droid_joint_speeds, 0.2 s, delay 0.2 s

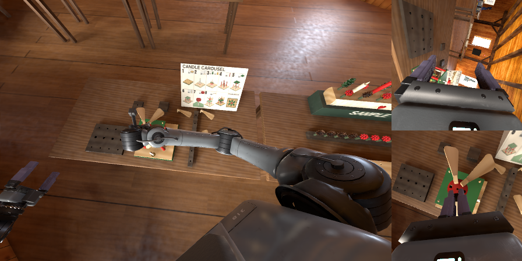R joints 36 1 -52 93 -13 -99 -105, 552 38 279, 55 -13 -82, -22 -98 0, 11. L joints 16 65 -20 77 -33 31 -42, 601 457 310, 73 -61 -31, 24 -20 95, 94. Torso joints 526. Base. Head -35 69. Camera 206 -32 873, 30 -21 -93, -57 -82 0

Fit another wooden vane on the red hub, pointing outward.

[0.00, 0.01, -0.03, -0.03, 0.00, 0.04, 0.03, 1.00, 0.00, 0.00, 0.00, 0.00, 0.00, 0.00, 0.00, 0.00, 0.000, 0.000, 0.000, 0.00, 0.00, 0.00]
